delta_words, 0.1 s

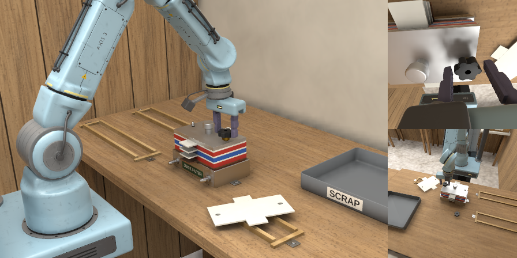R 43 494 1327, 0 100 0, 69 0 -72, 47. Base. Camera 634, -2 35 94, 100 5 0

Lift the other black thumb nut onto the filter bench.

R right 9 away 6 cw 28
